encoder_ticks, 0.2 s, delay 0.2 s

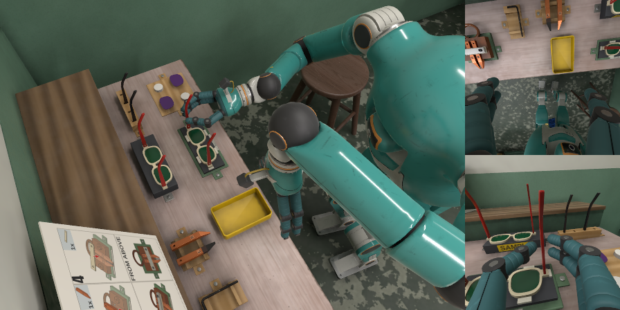R joints 32 45 -11 130 -12 -53 143, 590 -252 76, 99 4 -12, 4 -100 -1, 16, tips 0 -17 146, 12 16 147, -12 16 147. L joints 144 62 -85 94 -62 98 -26, 493 116 243, 0 0 -100, 0 -100 0, 126, tips 0 75 145, 12 -74 147, -12 -74 147. Torso joints 360. Base. Camera 677 396 934, -16 -49 -86, -95 31 0
2417,2563,1917,3530,1909,1448,3680,16,0,-17,146,12,16,147,-12,16,147,3683,2751,1080,3114,1347,3160,1751,126,0,75,145,12,-74,147,-12,-74,147,360,0,0,2048

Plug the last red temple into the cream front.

2349,2587,1947,3602,1909,1436,3692,30,0,-26,146,12,26,147,-12,26,147,3682,2750,1079,3113,1347,3160,1751,126,0,75,145,12,-74,147,-12,-74,147,360,0,0,2048
